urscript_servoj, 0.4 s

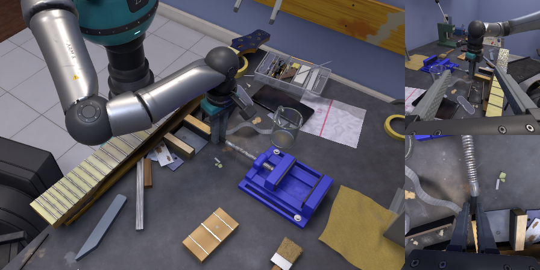R joints 62 33 -76 108 -112 95 88, 363 -66 19, 0 1 -100, -28 -96 -1, 11. L joints -13 39 31 124 120 -80 135, 300 173 214, 29 -94 -17, -93 -31 18, 80. Torso joints 155. Camera 664 -551 719, -37 51 -77, 81 58 0
servoj([1.0874, 0.5770, -1.3263, 1.8936, -1.9617, 1.6555, 1.5298]) # right
rq_move(219) # right
servoj([-0.2250, 0.6764, 0.5347, 2.1649, 2.1008, -1.3970, 2.3597]) # left
rq_move(0) # left
set_torso([0.155])

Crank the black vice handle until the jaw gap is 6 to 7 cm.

servoj([1.1090, 0.6296, -1.3570, 1.9175, -1.9414, 1.6272, 1.2045]) # right
rq_move(206) # right
servoj([-0.2253, 0.6763, 0.5350, 2.1664, 2.1005, -1.3965, 2.3604]) # left
